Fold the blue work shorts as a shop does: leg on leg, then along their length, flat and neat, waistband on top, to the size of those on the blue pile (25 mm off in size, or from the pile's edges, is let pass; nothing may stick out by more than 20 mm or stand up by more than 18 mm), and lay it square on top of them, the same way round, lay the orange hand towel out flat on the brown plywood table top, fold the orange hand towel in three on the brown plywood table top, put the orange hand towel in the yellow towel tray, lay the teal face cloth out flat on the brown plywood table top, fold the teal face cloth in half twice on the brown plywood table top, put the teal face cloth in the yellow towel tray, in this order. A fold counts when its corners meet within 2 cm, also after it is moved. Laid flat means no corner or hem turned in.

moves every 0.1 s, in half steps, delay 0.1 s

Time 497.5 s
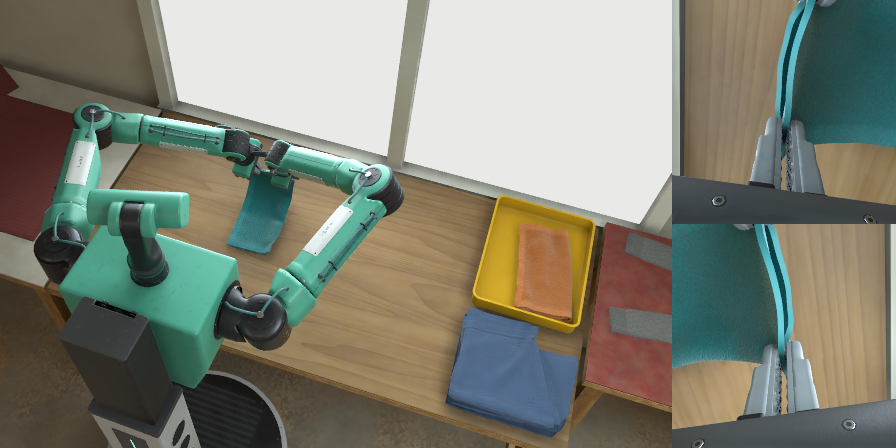C553 R478913600507589546527454585005e542836515 L456913608522588542472547416005e353847585

R502464492528502489500 L498464492528500491500
R500462492528502489500e519600481 L496464492528500491500e492484500
R496462492528500489500e513600482 L496462490526500489500e494486500
R500468490526500491500e511582480 L498464490526500489500
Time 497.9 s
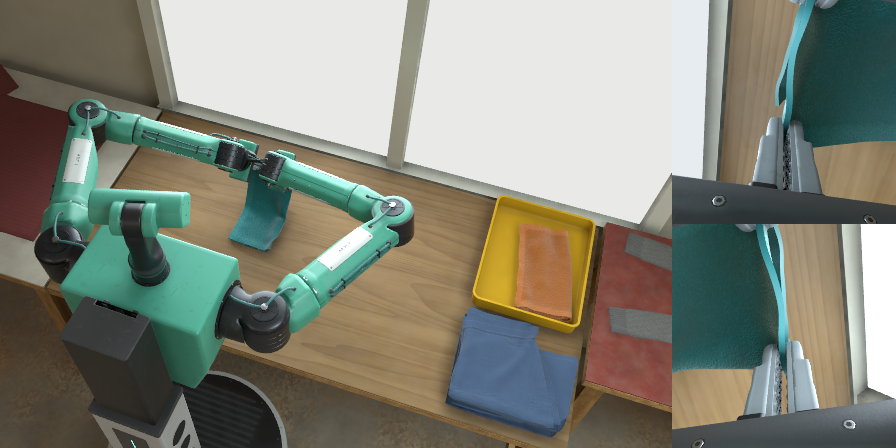C553 R478905598513577562524436573005e548857510 L455905607527577558475564427003e350843585

R500464492526500491500e506558484 L498464492526500491500
R500470492524500491500e502546488 L496470492524500493500
R498476494518500491500e498534494 L498474494520500493500
R496484494512500496500e500528494 L498484494514500496500
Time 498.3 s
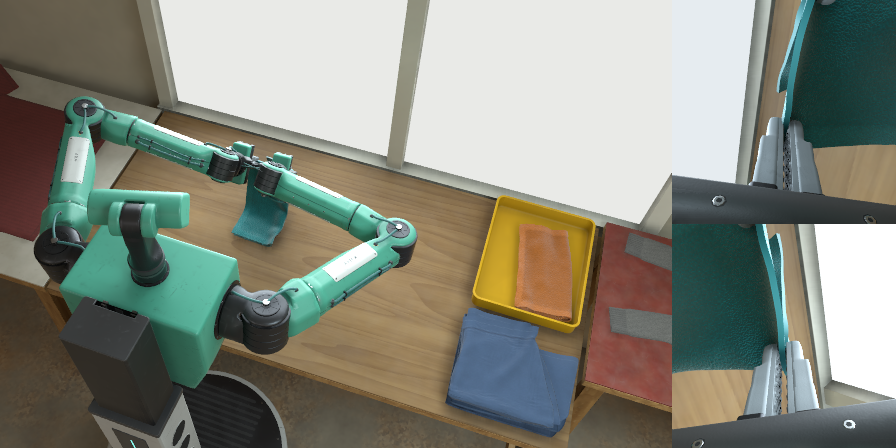C553 R478898597517564575520423561005e549867507 L455899605531564570479577440003e350842585

R498490496508500498500e498522496 L498488498508500498500
Re498514498
L500496498
R498496498
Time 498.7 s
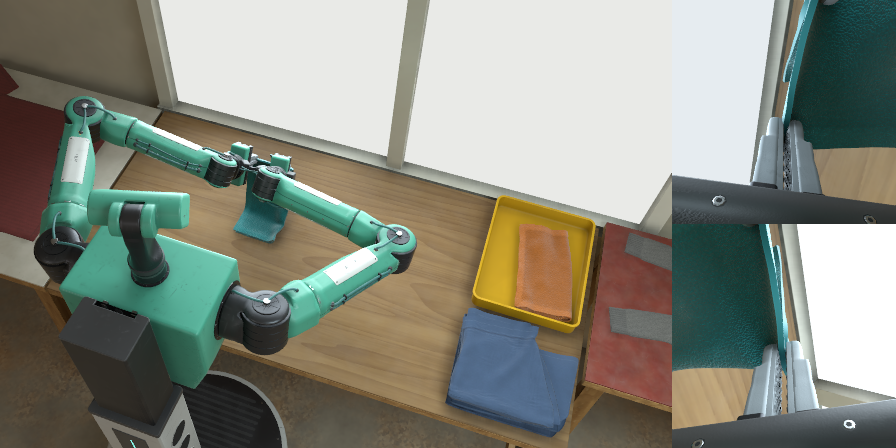C553 R478897596518560578519420557005e549870507 L455897605532560573481580443003e350842585

hold
hold
hold
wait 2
R500502500e498514498 L498502498
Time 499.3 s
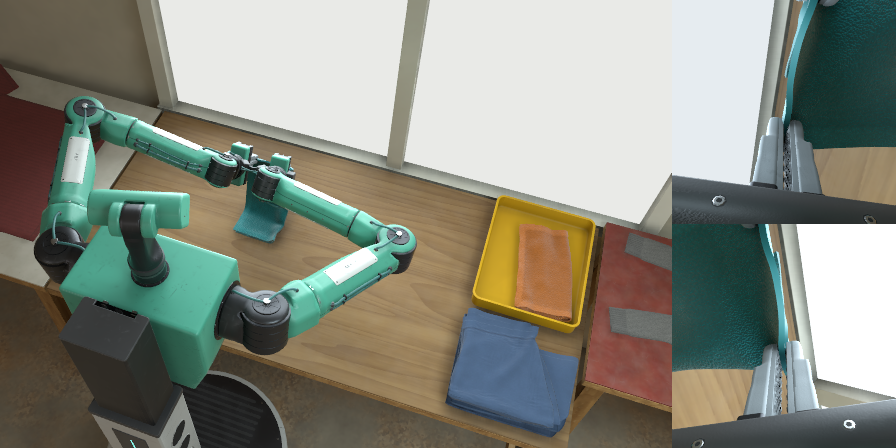C553 R478897596518560578519420557005e549870507 L455897605532560573481580443003e350842585

R500506500e494524498 L498506498
R500514498e494528496 L500514498498500500500
R498522498498500500500e494528496 L500522498
R498530498496500502500 L498530496496500500500
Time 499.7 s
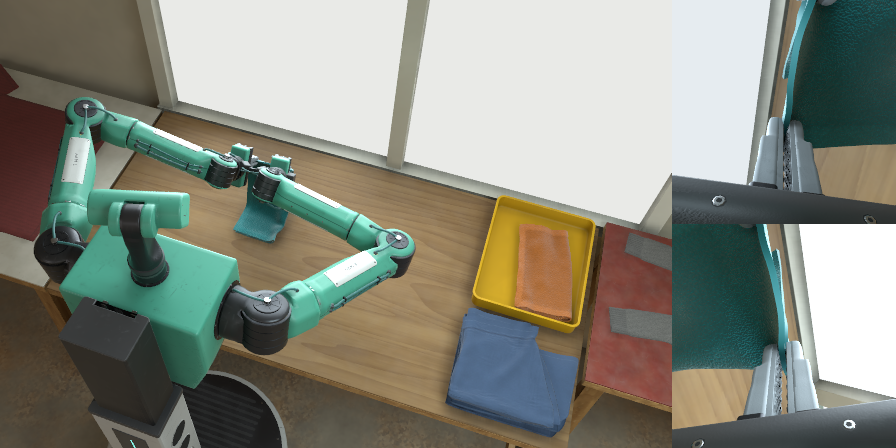C553 R478900597518561577519421558005e548875506 L455900605532561573480579442003e350843585

R498534498496500502500 L498534496496500500500
R500536496496500502500 L500534498494500500500
R498536494496500502500 L500534496494500502500
R498532488496500500500 L496532488
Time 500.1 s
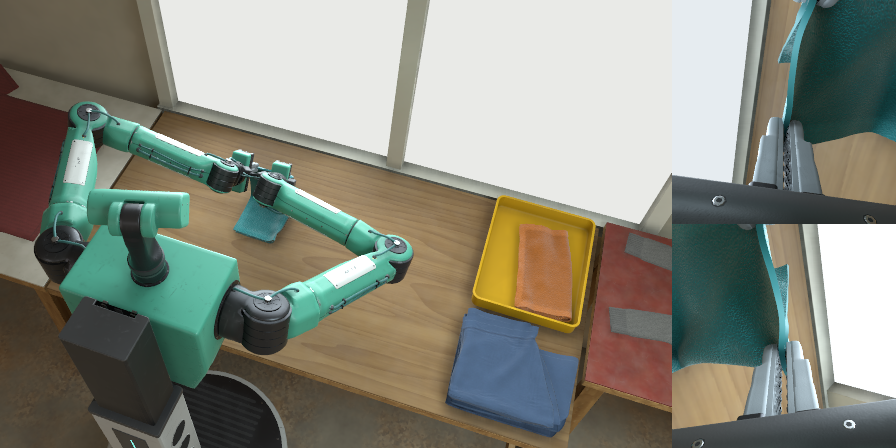C553 R478908596517564575520423560005e547879505 L455908605532564570480577439003e351848585

R493530480496500500500 L493532478496500500500
R491528474496500502500e496528490 L491528472496500500500e504514500
R489526468496500502500e494540484 L489526470496500502500
R489524468496500500500e496536486 L489524468496500502500
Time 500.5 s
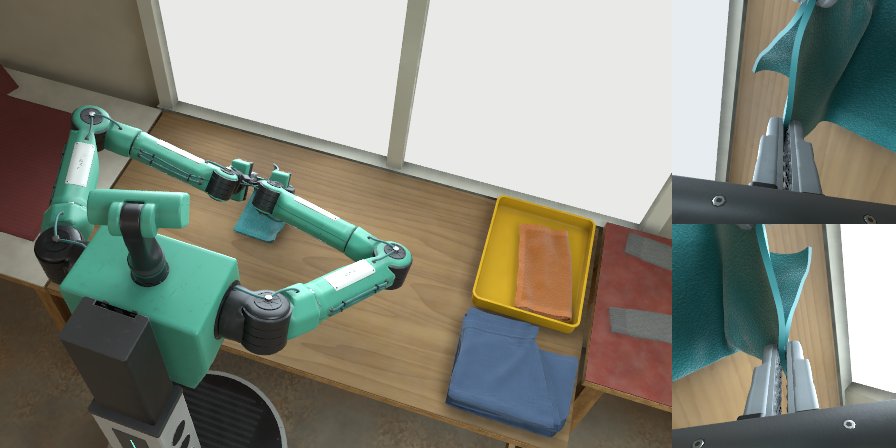C553 R477914592516566573521425563005e547885502 L454914600531566568479575437003e351851585

R489524468496500500500e498522490 L489524468496500502500
R489522468496500502500 L489522468496500502500
R489520468496500502500 L489520468496500502500
R489520466494500502500 L489518466496500502500
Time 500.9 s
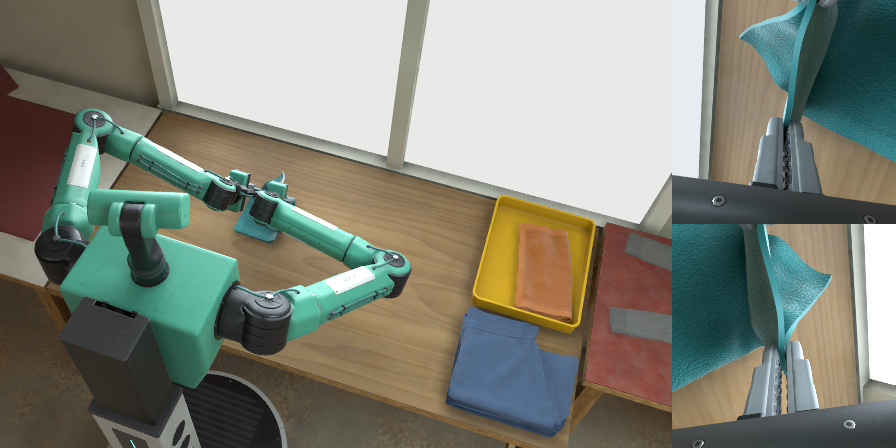C553 R475919585515568571522427565005e547889500 L452919593530569566478572435003e352854585

R487520466 L487520466494500500500
R487518466496500500500e496526486 L487520466494498500500
R489520466494500500500e491538482 L487518468496498502500
R489520466494500502500 L489518466496500502500
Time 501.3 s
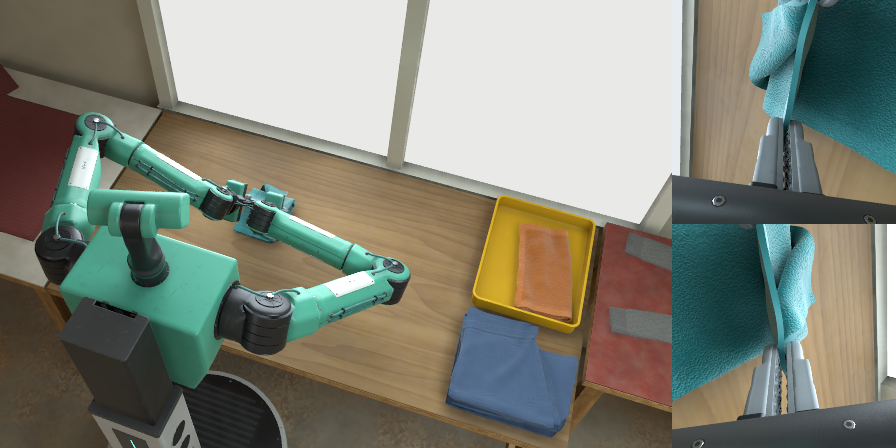C553 R472924578515571569522430568005e546894497 L449924586529571564478570432003e352857585

R489520466496500502500 L489520466494500502500
R487518468496500502500 L489520466494500502500
R487520466494500502500 L487520466e504508500
R489520466 L487520466496500502500
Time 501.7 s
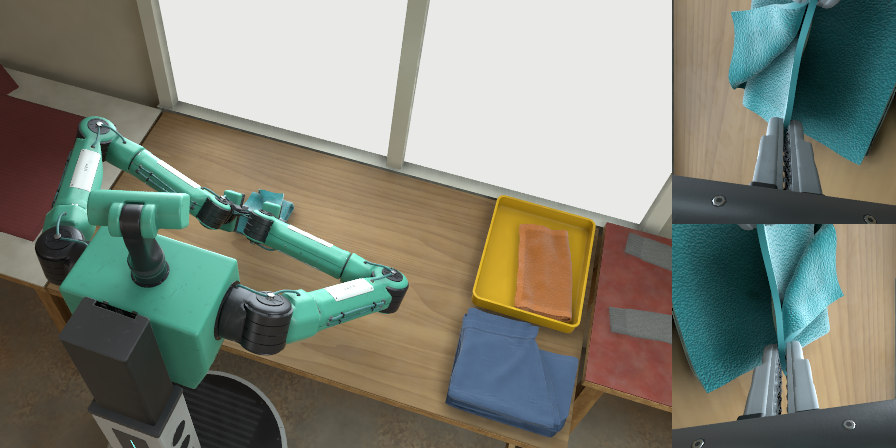C553 R470928572514574566523433570005e545898494 L447928580528574561477567430003e353860585

R489520466496500500500 L489520468494500502500
R489516472496500500500 L491516472
R491512478496500502500 L491512478496500500500
R494506484 L494508484
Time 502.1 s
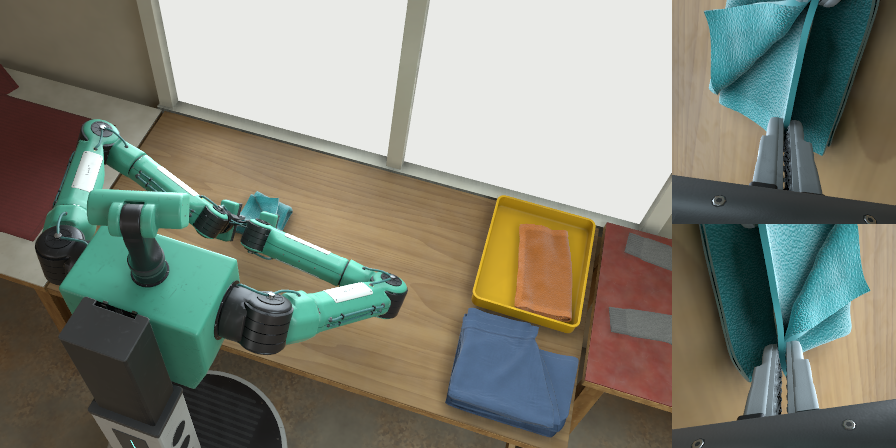C553 R468932566513576564524435572005e545901492 L445932574528576559476565428003e353863585

R496504490 L496504490
L498500494
hold
L500498498
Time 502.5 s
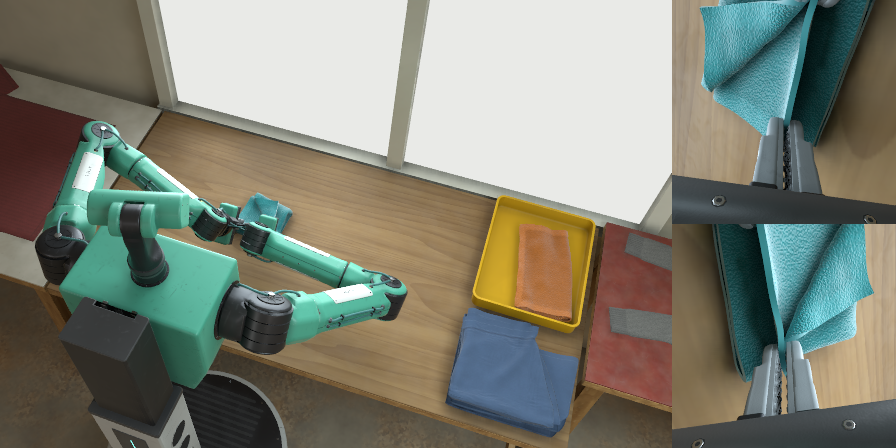C553 R468933565513576564524435572005e545901491 L445933573528576559476565427003e353864585

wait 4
L500500500
hold
hold
L498498498
hold
R498498496498502500500 L498498498498502502500
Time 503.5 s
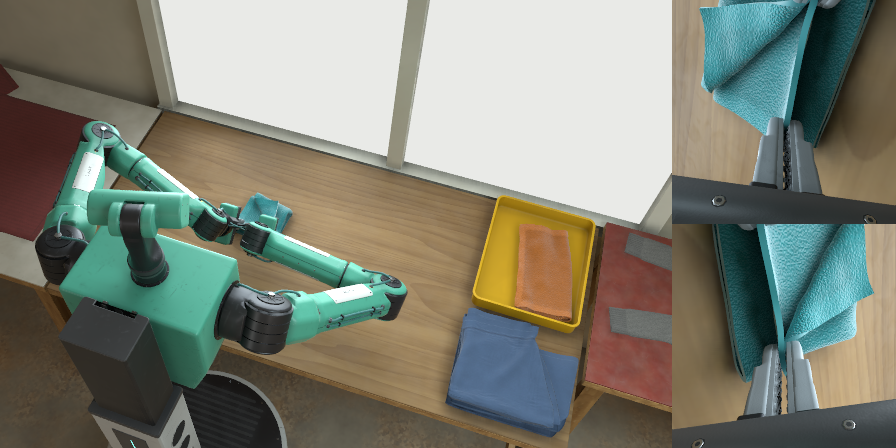C553 R468933565513576564524435572005e545901491 L445933573528576559476565427003e353864584

hold
R498496494494504500500 L498500498494504502500
R498494490490506502500e490512504 L498502496490506502500
R496494486488506504500e488516502 L498500494488508504500
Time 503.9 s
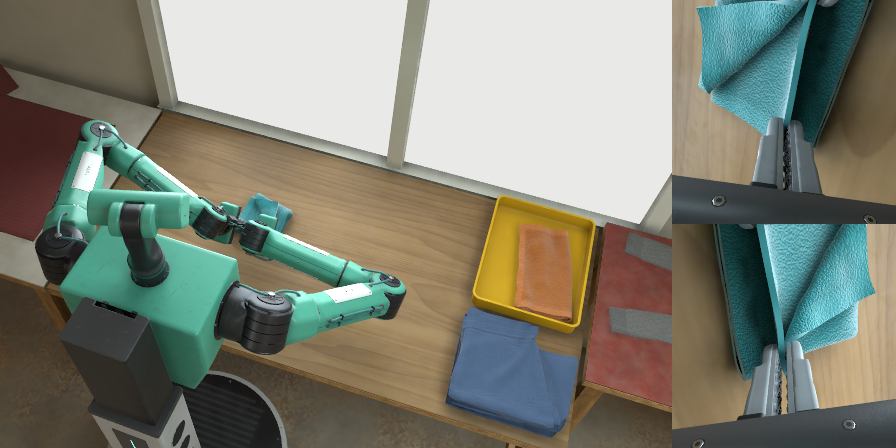C553 R468932564514579560527439574005e544902492 L445933573528579555473561426003e352863585

R494496484488504504500 L498502492488506504500
R496496486490504504500 L498502494490502504500
R498498490492502502500 L498504496492500504500
hold
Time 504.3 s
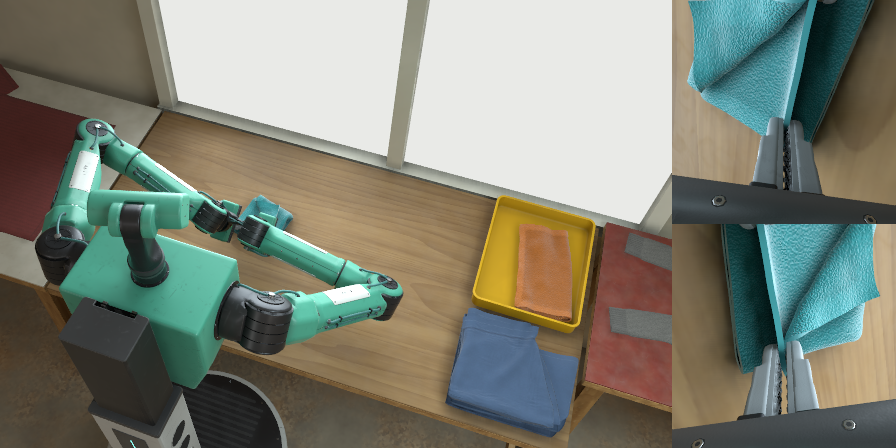C553 R467932561513583553530445578005e542904493 L445934572527583548469555422003e351862585

hold
hold
R500496502500500502503 L500496502500500500510
R502494504500500502517 L500496506498500500520
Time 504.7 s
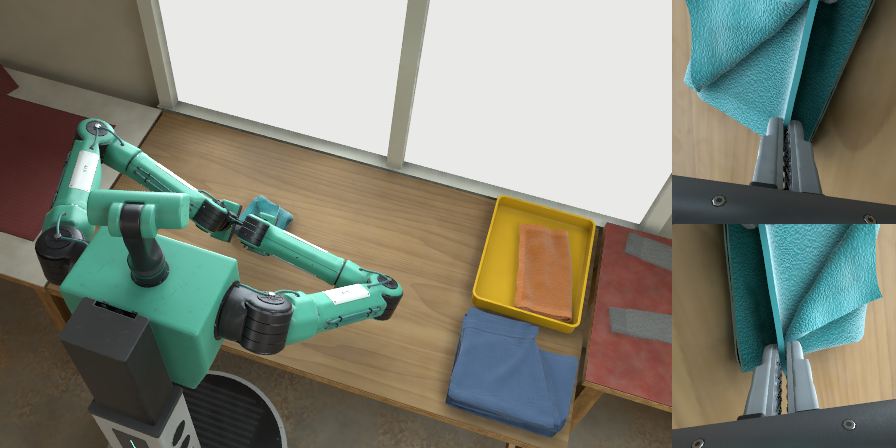C553 R467932561513584553530446578007e542904493 L445934572527584548469554422013e351862585

R502492504498500502500 L500492504496500500500
R500490500494500504500 L500490498494500502500
R498488488488500506500 L494488486488500504500
R495490474482500507503 L489490476482500507503e492482502
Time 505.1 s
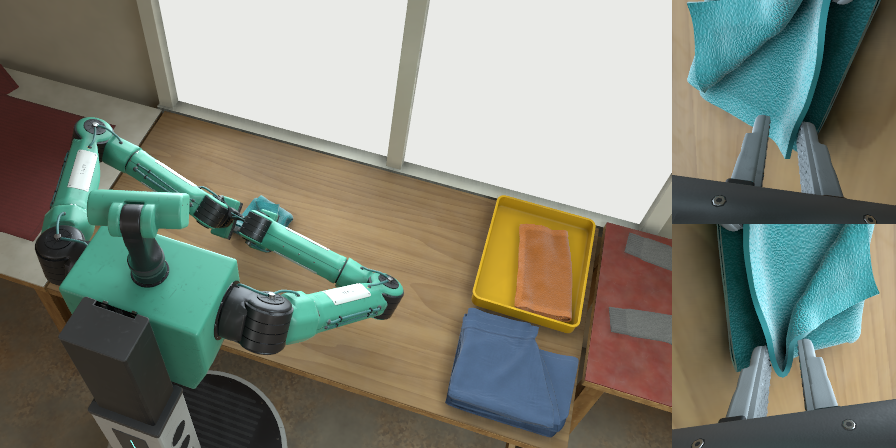C553 R467930561510587549532450581022e543903493 L444933572525587543469550419023e349860585

R495490476482500507500 L487488478482500507500
R499486482482500507500 L492484484482500507500
R504484488482500507500 L492482490482500509500
R506480488484500506504 L494478492484500508504
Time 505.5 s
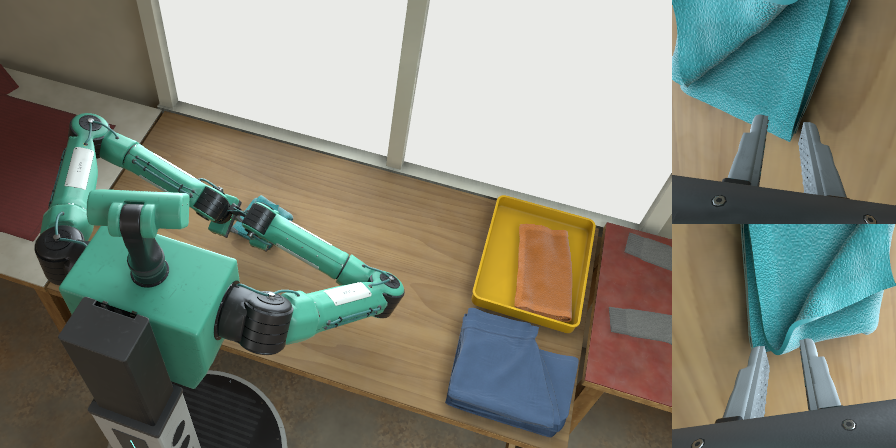C553 R467928557506593537534463587025e543901494 L442930568521593531466536413026e348856585

R508476488484500506500 L494474492484500506500
R510474488484500506500 L494470492484500504500
R508478492488500504500 L494476494488500504500
R504486496492500502500 L496486496492500504500
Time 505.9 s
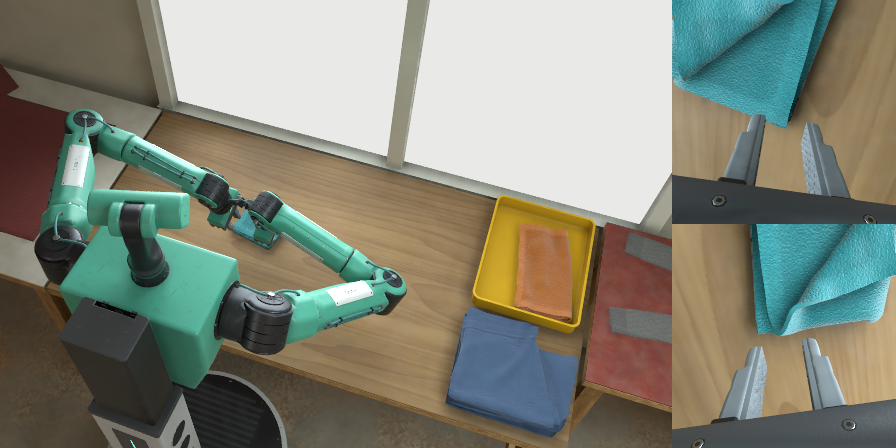C553 R469923555502596527535474590029e544899495 L441925567517596521465526410030e346853585

L498492498
R500498498
hold
hold
R502496496500502502500 L500498502500504500500
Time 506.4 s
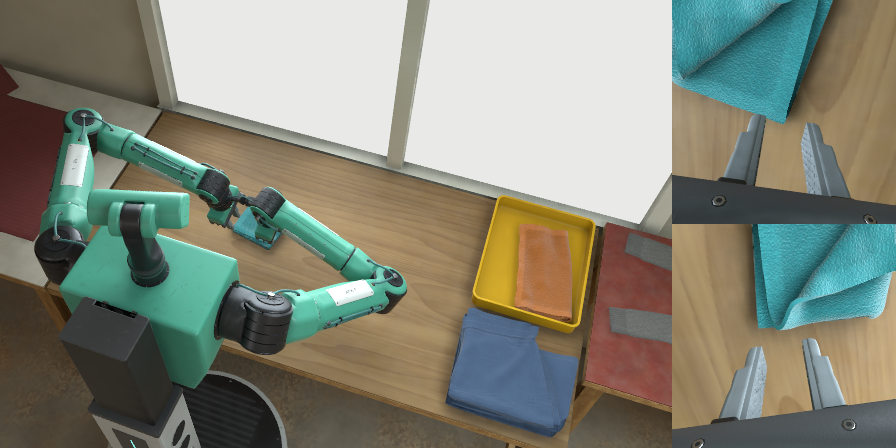C553 R470923555502597525535476590029e544899495 L441924567516597519465524409030e346852585

R508496496498504502500 L504496504500506502500
R518494493496504502500 L508490510500510504500
R526492489494506502500 L514488516500516506503
R534490487492510504500 L521486523498524508500
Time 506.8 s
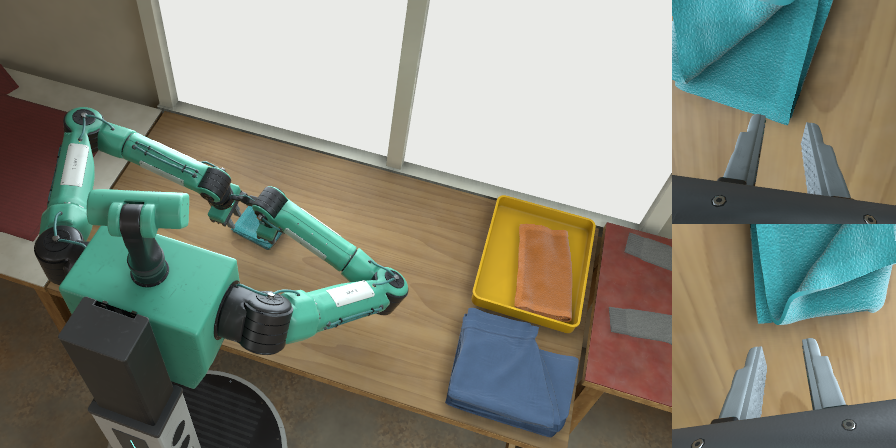C553 R472922554501597523538478590029e546898493 L442923569515597518459523412030e348851585

R538488485490512504500 L527486525498528510500
R538490487492510504500e512494486 L531488529498530508500e530484501
R532492487494506502500e519486479 L535492529498532506500
R528494489496504502500 L537496529500532504500
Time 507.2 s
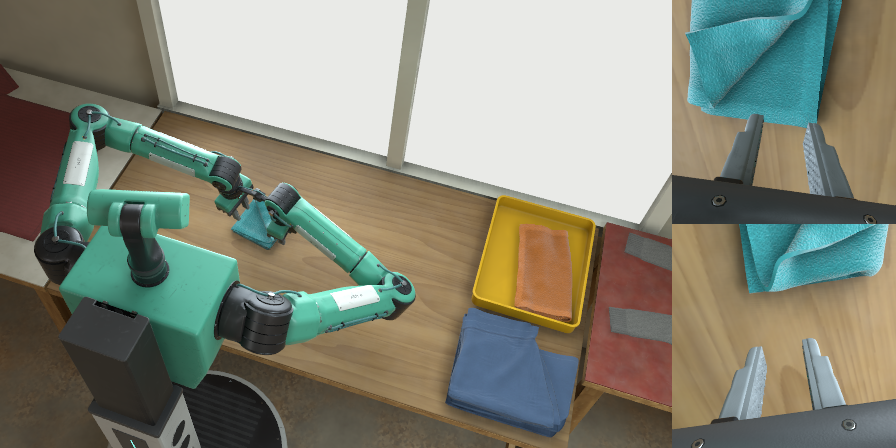C553 R480920552499599517545485588029e551896488 L449921575512598514440518422033e354847585

R526492491 L539498527500532502500
R524496491 L541502525500532500500
R520494493 L545500525500532500500
R518494493 L545500525500532500500
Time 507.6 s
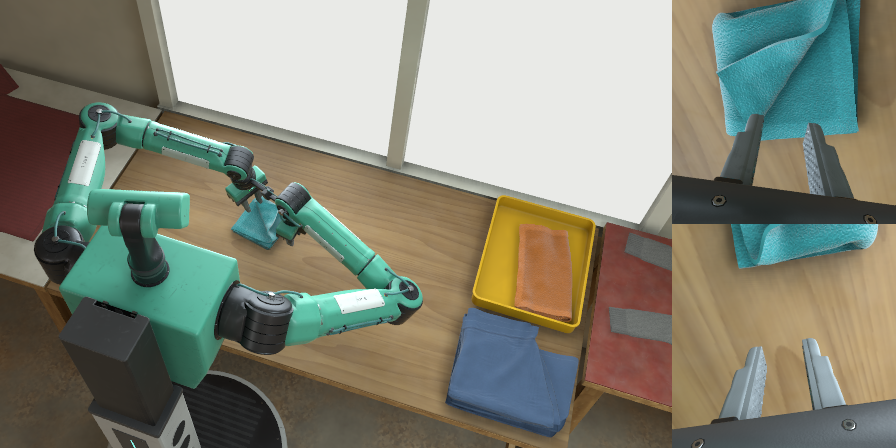C553 R486919550499599516546486588029e554894484 L457921581513599510423517438033e361848585

R514496494 L543500523500530500500
R510498496 L537506519500526500500
R506498496 L530514513500518500500
L524522509500510500500
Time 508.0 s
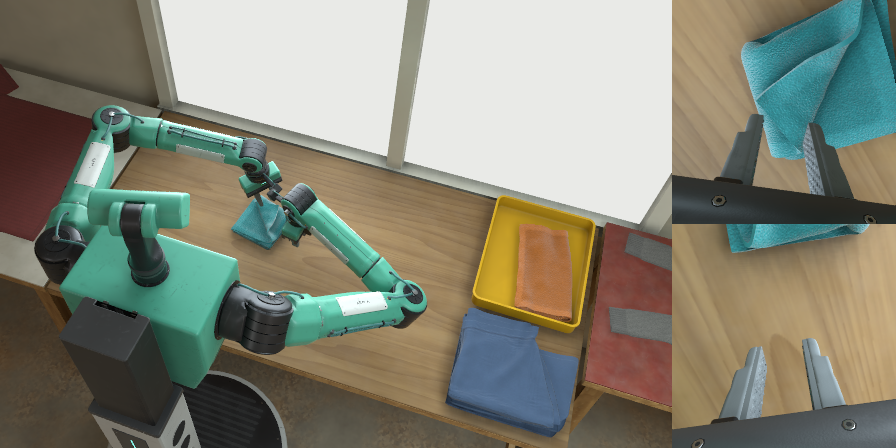C553 R489919550499599516546486588029e556893481 L466922586514599507412516455033e368851585

R500498498 L518528507
L510522504
L504514500
L500506500
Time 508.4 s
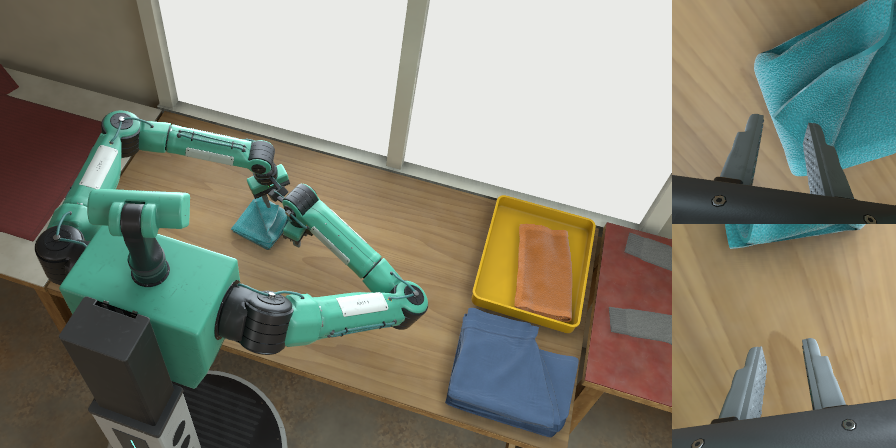C553 R489919549499599516546486588029e556893481 L470927587514599506411515458033e371854584

hold
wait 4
R496496500
hold
R496498498
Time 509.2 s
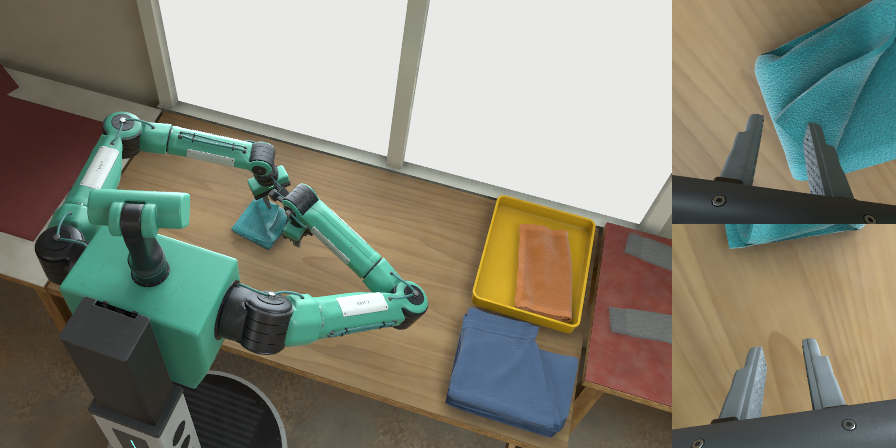C553 R489919549499599516546486588029e556893481 L470928588514599506411516458033e371854584

hold
hold
hold
L498502500
L498506500
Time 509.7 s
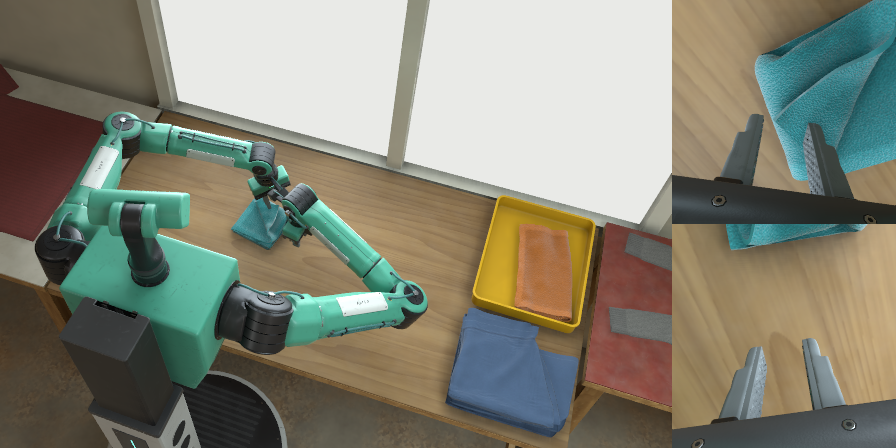C553 R489919549499599516546486588029e556893481 L470928588514599506411516458033e371854584

L498512500502498500500
L498514500
L498518498
L498516498
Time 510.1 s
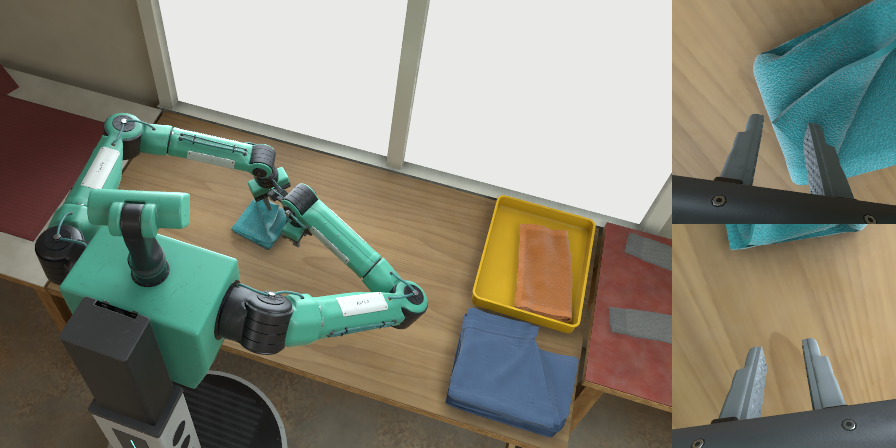C553 R489919549499599516546486588029e555893481 L470931588514599507411516457033e372856584

L498514498
L498508498
L498504498
Le504496500
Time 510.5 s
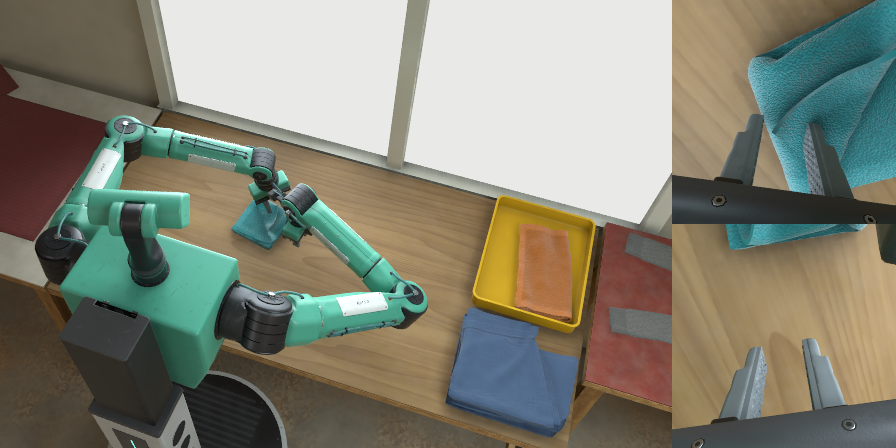C553 R489919549499599516546486588029e555893481 L470934588514599507411516457033e372858584

hold
hold
hold
L494500498500500500494
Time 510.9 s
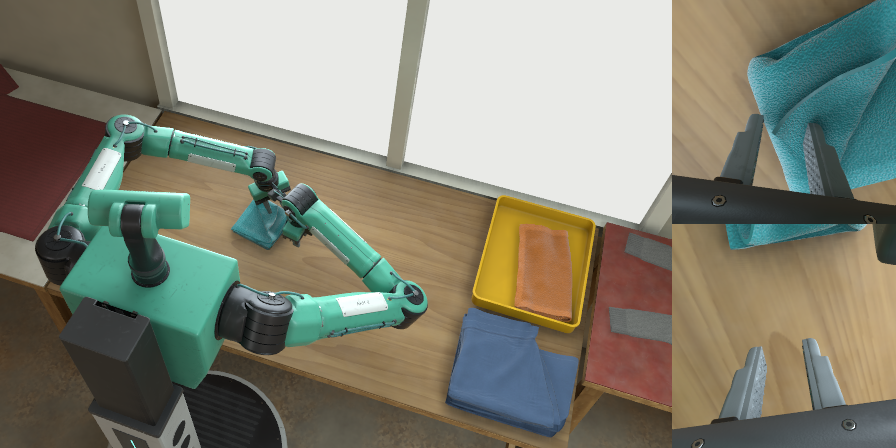C553 R489919549499599516546486588029e556893481 L470934588514599507411516457033e372857584

L492502496500500500489
L492500496
L492500496500500500495
L492498496
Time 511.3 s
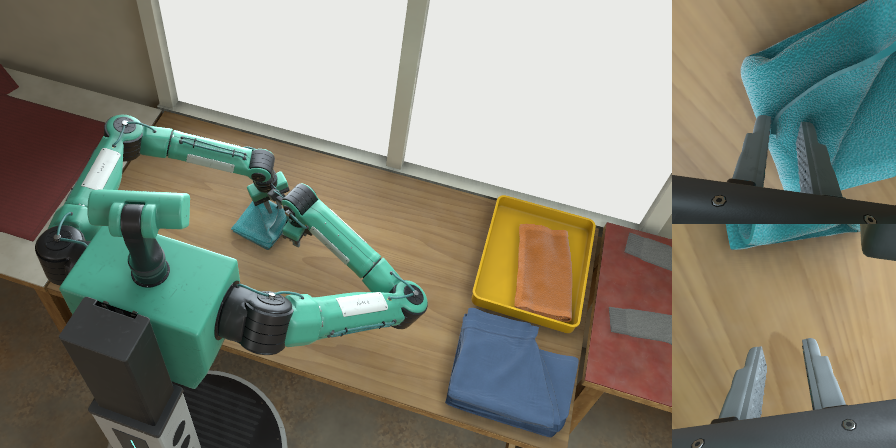C553 R489919549499599516546486588029e556893481 L469934587514599507411516457017e371857584

L492500496500500500496
hold
L494500496500500500494
L492498496500500500494
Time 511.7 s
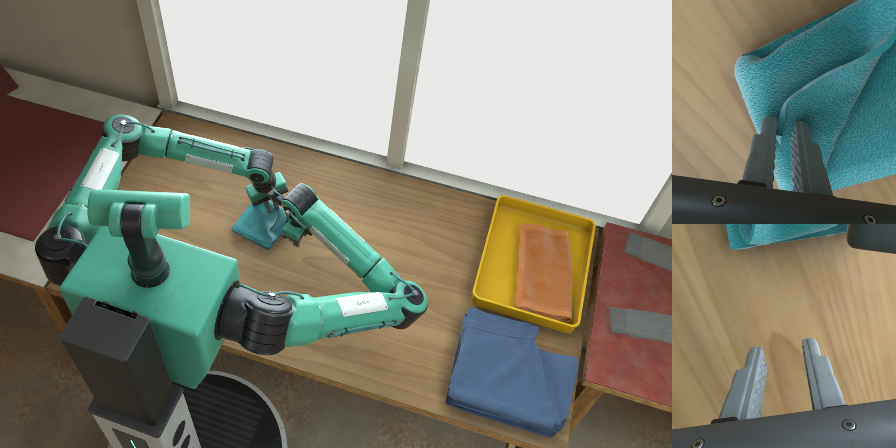C553 R489919549499599516546486588029e556893481 L468934587514599507411516457004e370857584

L488500494500500498495
hold
hold
hold
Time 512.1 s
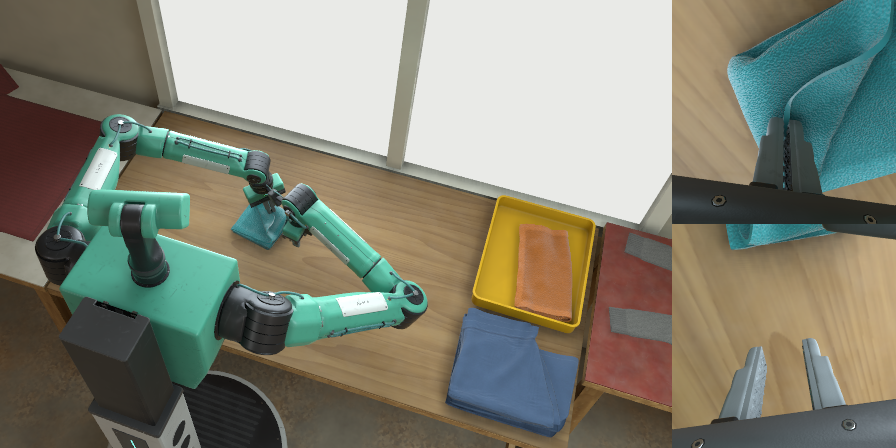C553 R489919549499599516546486588029e556893481 L467935586515599507411516457003e369857584

L498496498
L496494498
L494490498
L492488496500500502500
L492482494
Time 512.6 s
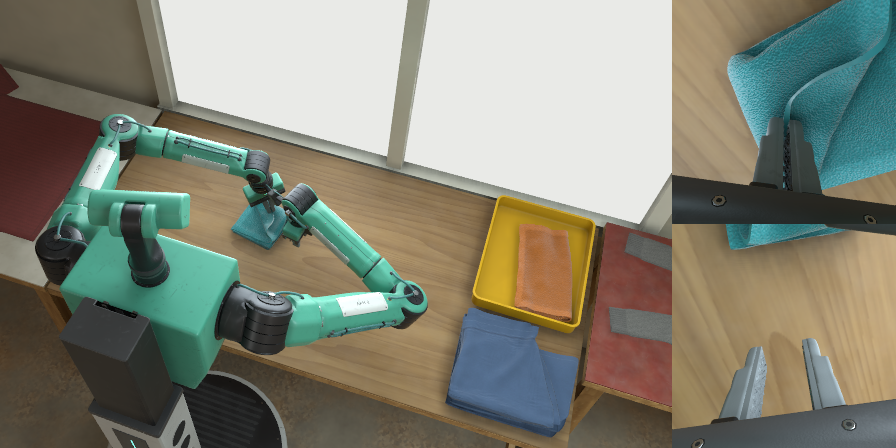C553 R489919549499599516546486588029e556893481 L466933586515599507411516457003e368856585

L490480494
L490482496
L492486498498500500500
L494490496
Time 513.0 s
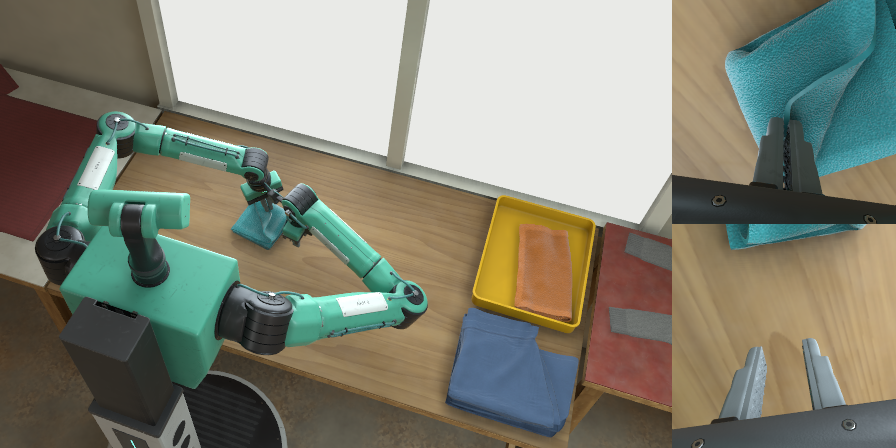C553 R489919549499599516546486588029e556893481 L465930585514599507411516457003e366854585

L496492496
hold
hold
hold
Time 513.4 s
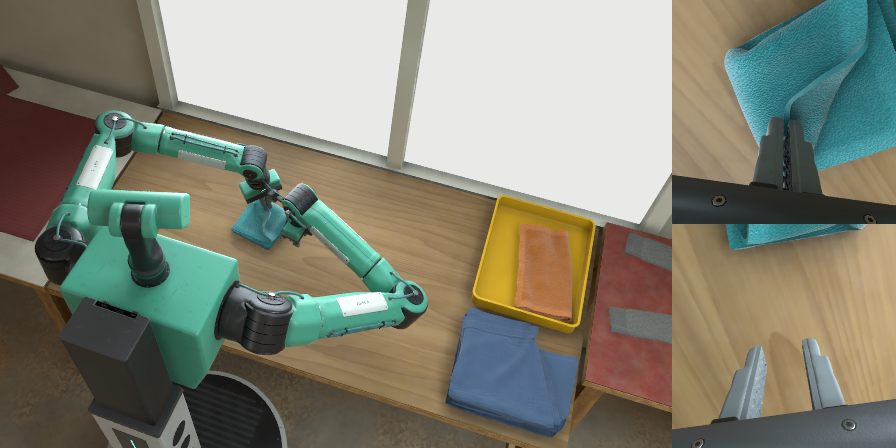C553 R489919549499599516546486588029e556893481 L464929585514599506411515457003e366854585

L496496498
L494494498502500498500
L490490496502500496500
L486488494504500494500
L480484493504502492500
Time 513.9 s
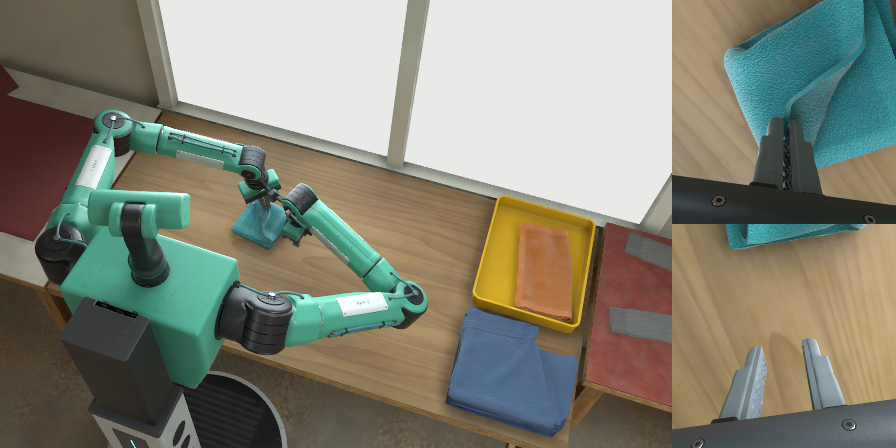C553 R489919549499599516546486588029e556893481 L463928585516598507411517458003e363853585

L478482491504502490500
L476484491506502488500
L478486489506502488500
L478490489506502488500e462494501
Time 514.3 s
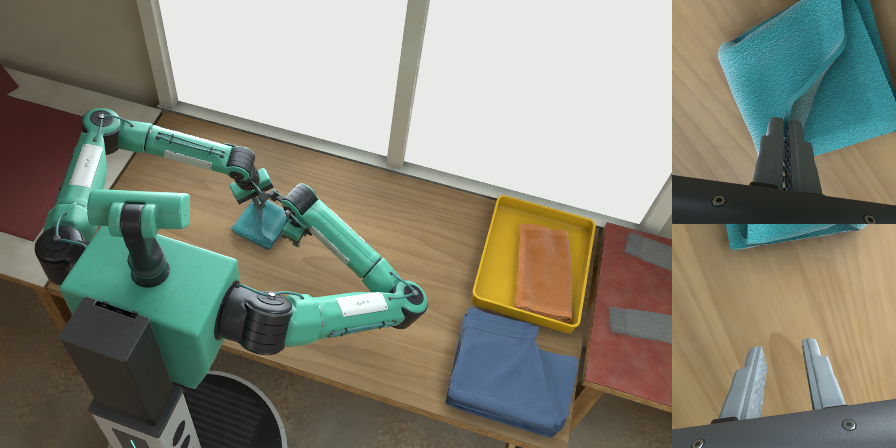C553 R489919549499599516546486588029e556893481 L459925583523597511412526460003e354853585

Re500498502 L478492491506502488500
L478494491504502488500
L478496489504502488500
L478506489506502486500
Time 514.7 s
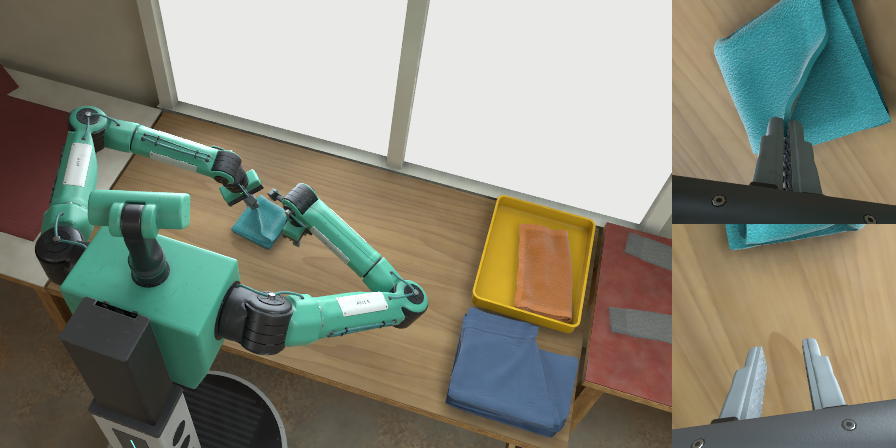C553 R489919549499599516546486588029e556893481 L454923581532594514414535462003e346852585

L480506491508502486500
L480510489506502486500
L478512489506502484500
L480516489506504484500
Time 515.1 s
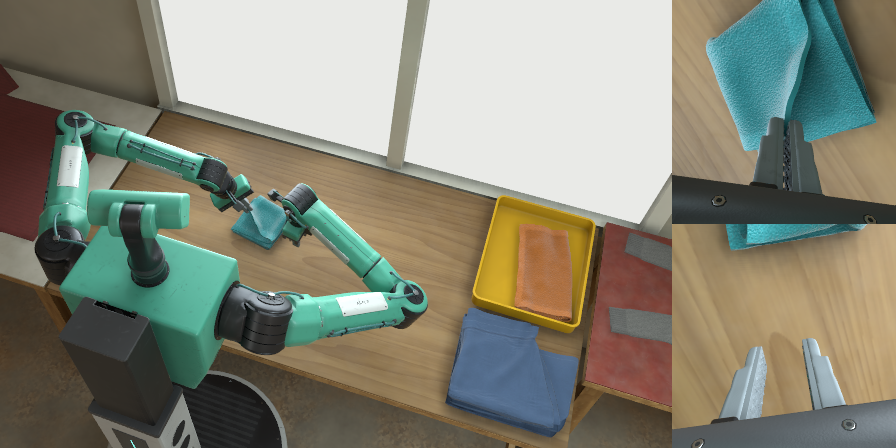C553 R489919549499599516546486588029e556893481 L450926579541589517418545465003e337856584

L482516489506504486500
L484516486506502486500
L486516486506500486500
L488516484506500488500
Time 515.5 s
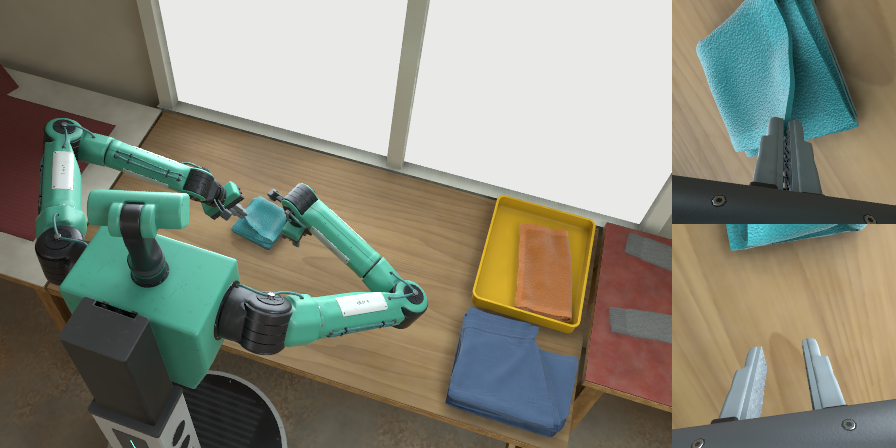C553 R489919549499599516546486588029e556893481 L446929576551584520422555469003e329862581

L488516484504500492500
L490514486504500492500
L492512488
L494508490502500496500
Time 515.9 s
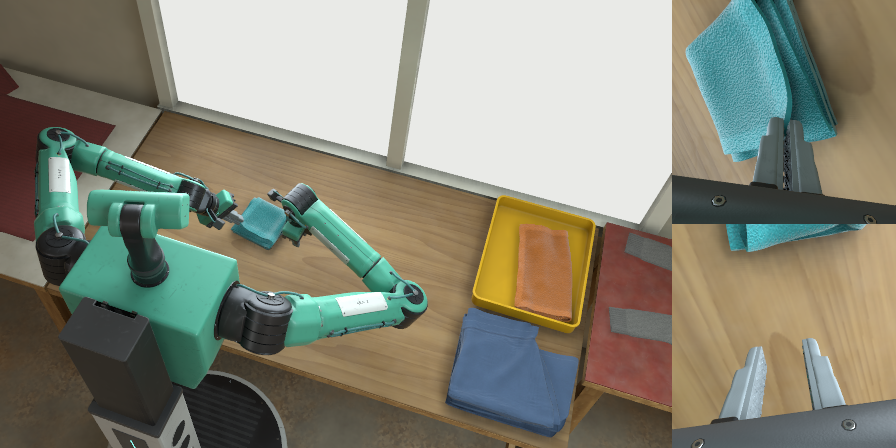C553 R489919549499599516546486588029e556893481 L444933574556580523426560470003e325867579

L498504494
hold
hold
hold
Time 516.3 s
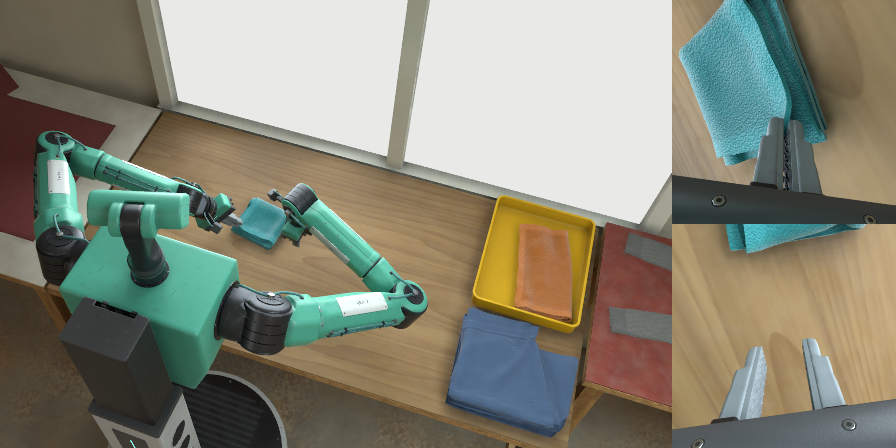C553 R489919549499599516546486588029e556893481 L444934573557579523427561471003e325868579

L498498496
L496498496
L496500496500502498500
L496500496
hold
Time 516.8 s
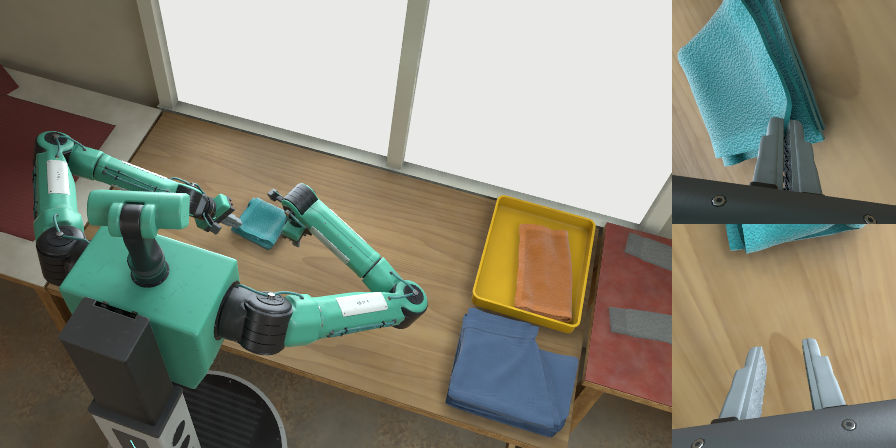C553 R489919549499599516546486588029e556893481 L443934572558579522427562471003e324868579

hold
hold
L502496500500500500510
L506494500500500500518
L504490500500498502500
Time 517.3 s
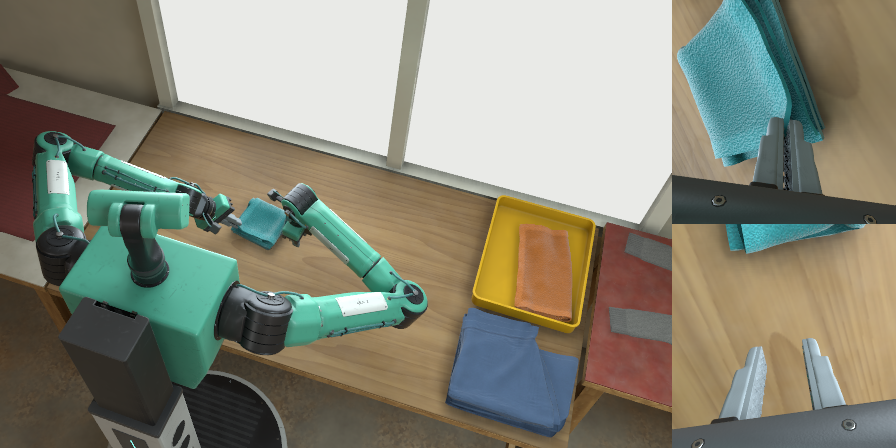C553 R489919549499599516546486588029e556893481 L444934573557579522427562471021e324868579

L500490500498498506500
L488490494496500510500
L476492491496500512500
L470494487496500512500
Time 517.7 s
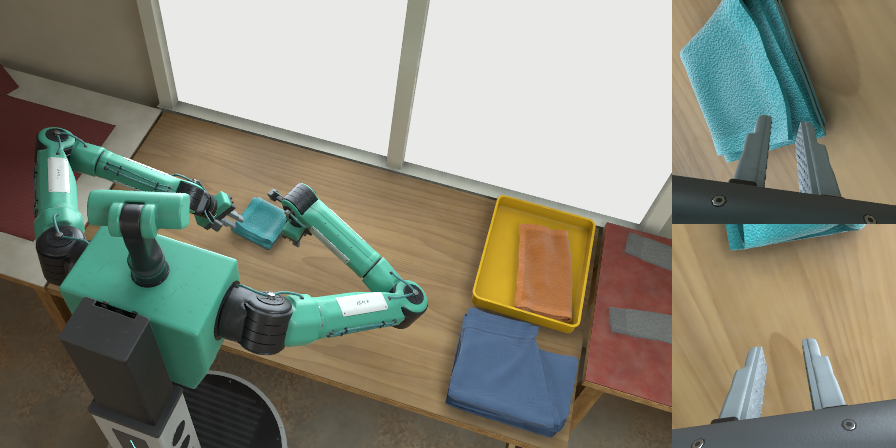C553 R489919549499599516546486588029e556893481 L442932572552583521423556469021e325864580

L472494487494500514503
L480492489492494514500
L488488490492488514500
L492488490492484514500
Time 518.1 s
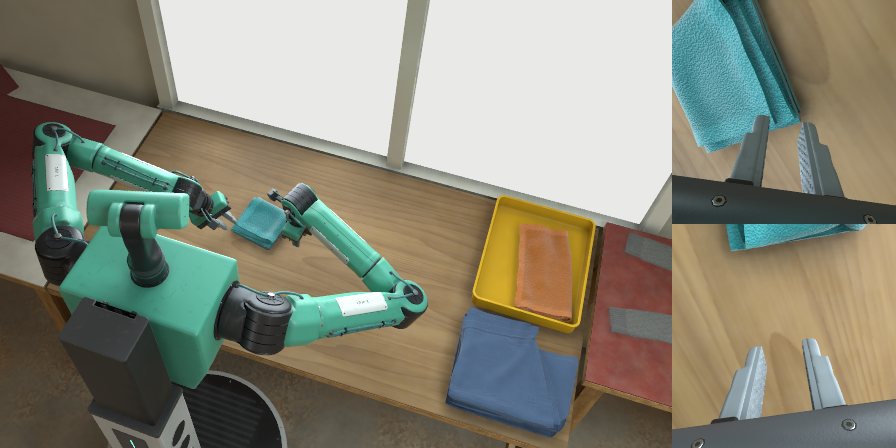C553 R489919549499599516546486588029e556893481 L437931570543588519420547463024e326860580

L494486490492482514503
L494484492490480514500
L494484492490480514500
L496482492492482514500
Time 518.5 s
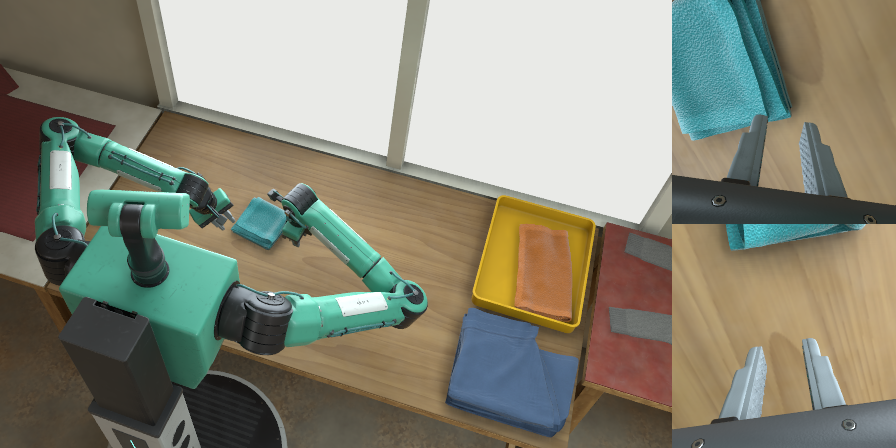C553 R489919549499599516546486588029e556893481 L436928568531594518422535449027e331857582

L498478492492482514503
L498478492490482514500
L498478492490482514500
L500482496494486510500
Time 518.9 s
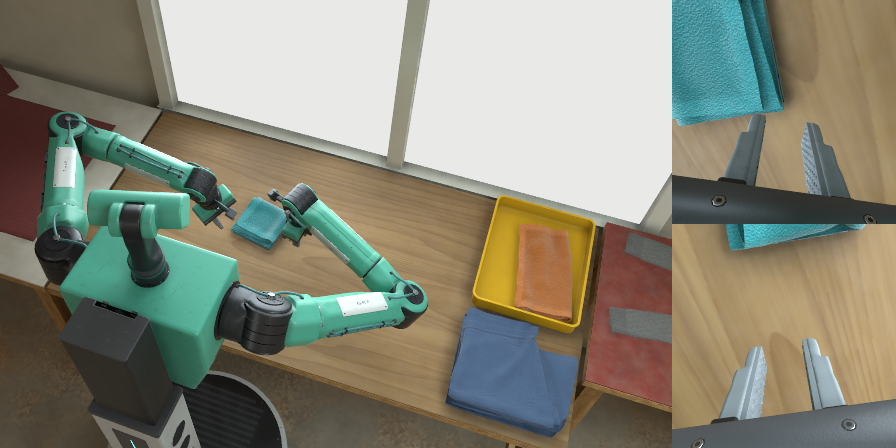C553 R489919549499599516546486588029e556893481 L436923567519597514426524437030e338854584

L500488498496490506500
hold
hold
L498498498
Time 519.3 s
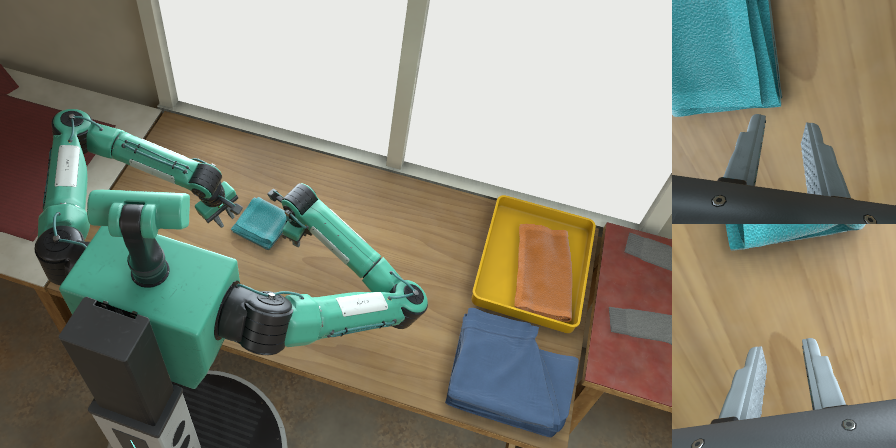C553 R489919549499599516546486588029e556893481 L436922567516598513428521433030e339853584

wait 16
L500500500500502500500
L502502502500506502503
L504504506500512502500
L506506510500516502506
